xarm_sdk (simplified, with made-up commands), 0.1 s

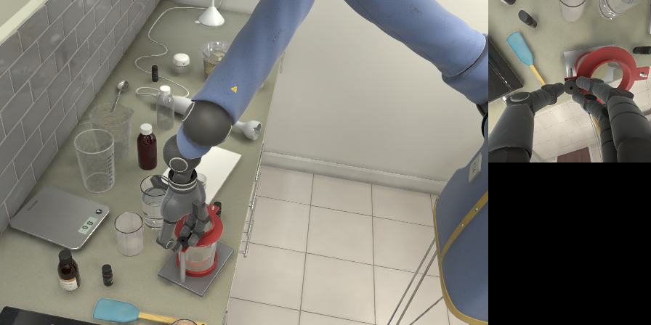R 761 127 1080, -1 -1 -100, -47 -88 1, 16, tips 0 -20 176, 15 21 177, -15 16 177. Base. Camera 559 893 2022, 8 -75 -66, -98 -18 8
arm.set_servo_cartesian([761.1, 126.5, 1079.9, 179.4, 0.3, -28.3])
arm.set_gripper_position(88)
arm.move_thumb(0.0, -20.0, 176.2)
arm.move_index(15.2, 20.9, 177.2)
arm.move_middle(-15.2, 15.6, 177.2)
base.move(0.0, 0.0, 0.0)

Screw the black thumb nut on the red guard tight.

arm.set_servo_cartesian([761.9, 126.9, 1079.8, 180.0, 0.2, -4.3])
arm.set_gripper_position(4)
arm.move_thumb(0.0, -13.6, 174.1)
arm.move_index(15.2, 12.8, 175.2)
arm.move_middle(-15.2, 14.3, 177.2)
base.move(0.0, 0.1, 0.0)
